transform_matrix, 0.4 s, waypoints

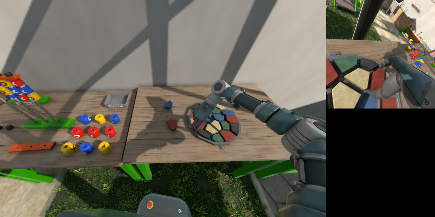R 504 -143 29, 0 0 -100, -73 68 0, 72, tips 15 3 125, 23 91 126, 6 89 125, -10 43 56, -22 42 50. Base. Camera 132 8 551, 66 10 -74, 15 -99 0
matrix: -0.683 -0.731 -0.005 0.504 -0.731 0.683 0.000 -0.143 0.003 0.004 -1.000 0.029; gripper: 0.072; thumb: 0.015 0.003 0.125; index: 0.023 0.091 0.126; middle: 0.006 0.089 0.125; ring: -0.010 0.043 0.056; little: -0.022 0.042 0.050
base: 0.000 0.000 0.000

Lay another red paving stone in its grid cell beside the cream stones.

matrix: -0.683 -0.731 -0.004 0.504 -0.731 0.683 -0.001 -0.143 0.004 0.002 -1.000 0.030; gripper: 0.078; thumb: 0.015 0.000 0.125; index: 0.024 0.093 0.126; middle: 0.006 0.093 0.125; little: -0.022 0.041 0.051
